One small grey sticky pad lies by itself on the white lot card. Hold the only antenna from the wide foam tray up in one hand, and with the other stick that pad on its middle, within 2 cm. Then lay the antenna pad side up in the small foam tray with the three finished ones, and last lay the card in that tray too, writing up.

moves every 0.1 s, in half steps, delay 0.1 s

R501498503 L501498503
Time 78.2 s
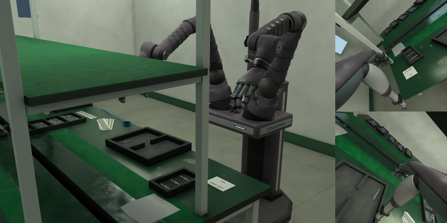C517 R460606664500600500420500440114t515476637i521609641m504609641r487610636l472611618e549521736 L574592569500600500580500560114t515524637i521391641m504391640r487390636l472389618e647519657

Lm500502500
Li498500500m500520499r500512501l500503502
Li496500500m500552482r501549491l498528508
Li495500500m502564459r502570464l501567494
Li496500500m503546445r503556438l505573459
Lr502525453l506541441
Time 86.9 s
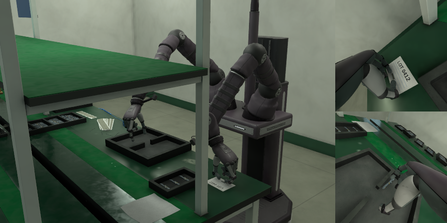C517 R464650651516598494445504416054t515494640i515590641m506535580r491533570l478532563e515541735 L553667558501600501440499580011t515478622i516438623m507465580r491468570l478468563e595550623

hold
L506504502
hold
L506502500
L504504499
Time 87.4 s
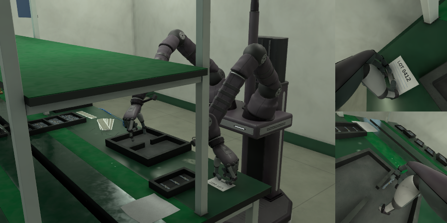C517 R464650651516598494445504416054t515494640i515590641m506535580r491533570l478532563e515541735 L553668558501600501440500580011t515478622i516439622m507465580r491468570l478468563e595550623

L504504499
L502498501t501500500
L499498502i499499501
Li499498501
hold
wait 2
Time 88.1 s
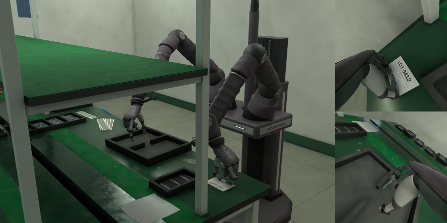C517 R464650651516598494445504416054t515494640i515590641m506535580r491533570l478532563e515541735 L553668558501600501440500580012t516478621i516438622m507465580r491468570l478468563e595551623

hold
Li500499501
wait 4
Li499499502
hold
hold
R500502500499502497500 Li499499501
R501508498497506497500 L503502503
R499514496494510494500 L503504503
R500520494491512490500 L503506503t500495500i500505500
R499526496491512490500
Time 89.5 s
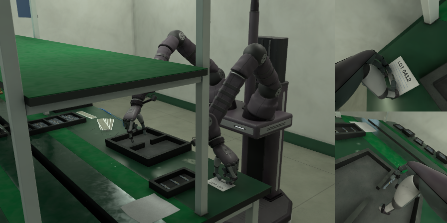C517 R464652651519598491443504418054t515494640i515590641m506535580r491533570l478532563e515542735 L553667558501600501440500580011t516478622i516438623m507465580r491468570l478468563e595550623

R499530496493510491500 Li500505500
R501532498 L501504503i500504500
R503534499 Lt500499500i500504501
R501528503 Lt500503500i501504501
R501520503 Lt500500499i500501500
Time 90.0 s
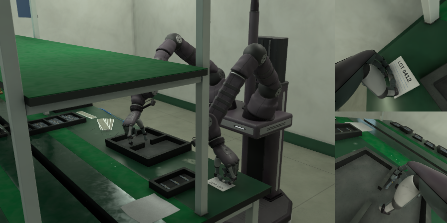C517 R464659649523596487439504421054t515494640i515590641m506535580r491533570l478532563e511546734 L554668558501600501440500580004t516474622i517445622m507465580r491468570l478468563e595551623

R501510504 Lt500496499i500502499m500500497r500500497l500500498
R499504508 Lt500493498i500502498m500500496r500500496l500500497
R496502516 Lm500500496l500500497
R494502523 Lt501494498i501506498m500500496r500499496l500499497
R494500530 L504504501500500500500m500500496l500499497
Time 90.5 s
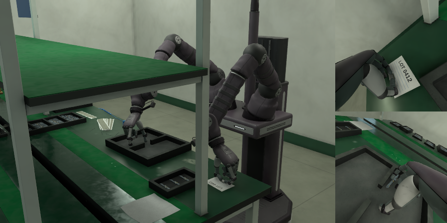C517 R464660651523596486439503421054t515494640i515591641m506535580r491533570l478532563e510547734 L553668558501600501440500580003t516473621i517444622m507465575r491468566l478468559e595551623

R493500531 Lm500500496r500499497l500499497
R493500531 Lm500500496r500499497l500499497
R491500531i499498499
R493500531 Lm500499497r500499497l500499497
R493500531
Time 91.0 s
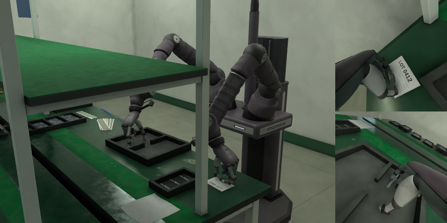C517 R462660657523596486439503421054t515494640i515590640m506535580r491533570l478532563e508546740 L553668558501600501440500580003t516473621i517445622m507465569r491466560l478466554e595550623

R493500531 Lm500499498r500499497l500499498
R491500531i500499501 Lm500498498r500498498l499499499
R492500527
R494500521
R497500514
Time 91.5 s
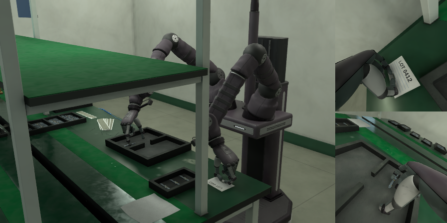C517 R460660662522596486439503421054t515494640i515591641m506535580r491533570l478532563e507546744 L553668558501600501440500580005t516473621i517445622m507462566r491463557l477465552e595550623

hold
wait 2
R502492501i499499500 Lt502492497i502509496
R503482499500498500500t500505500i499494499 L504504501502500501500
R500476494501490503500t500510494i500488489 L504506501507500505500t502491497
R498476489501478504500t500512488i501488486 L504506499514500509500
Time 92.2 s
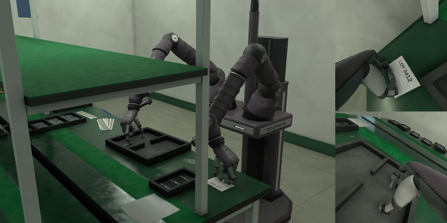C517 R460659663523596487439503421049t515497639i514586640m506535580r491533570l478532563e507546746 L553668558501600501440500580005t516473622i517445622m507462566r491463557l477465552e595550623

R494482487499466508500t500510485i500489485 L505506498519498513500
R493490489499462508500t500510488i500489492 L503504497519498513500
R494494494498470506500t500513494i500489497 L503504499514500509500
Lt500496499i500503500
Rt500504499i501495500 Li500503500
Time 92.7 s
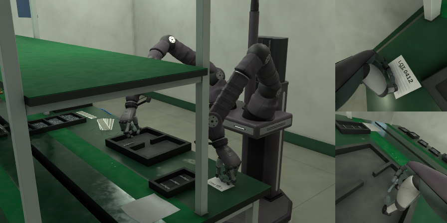C517 R459656661521597491456501410021t515515622i515567623m506535580r491533570l478532563e503550750 L553668558494599510440488579000t518465619i518453618m507462566r491463557l477465552e599550621

Ri500496500 Lt500496499i501504500
Ri500497500 L501502503502500501500t500495499i501505499
Rt500501500 Lt500494499i501506499
Rt501504500 Lt500494498
Rt501500500 L502498501500500500500t500498500i500502501m500499497r500499498l500499498
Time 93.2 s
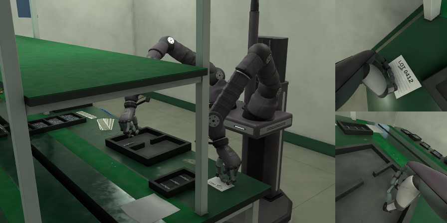C517 R458656661521597491458500409013t515520621i516561623m506535580r491533570l478532563e502551751 L553668558493599512441487579000t517465620i519454621m507462566r491463557l477465552e599550621

Rt500501500i500497499m500500498r500500498l500500498 Lt500501500i499500501m500501500r499500500l500499500
Rt500501500m500500496r500500496l500500497 Lm500502503r500502503l501501502
Rm500500496l500500497 Lm500502506r500503505l501502504
Rt500502500m500500497r500501496l500501497 Lt500498500m500501505
Ri500502500m500500504r500500503l500500503 Lm500500504r500501503l500501502
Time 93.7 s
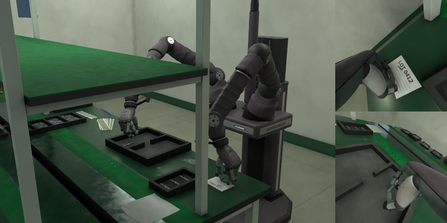C517 R458656661521597491458501409009t516522621i516558622m506535575r491533567l478532560e502551751 L553668558493599512441487579000t517467621i518454621m507464569r491465561l478466554e599550621

Ri500502501 Ll500501502
Rm500500503
Rm500501501
hold
Rm500500501 Lt500498499i500501500
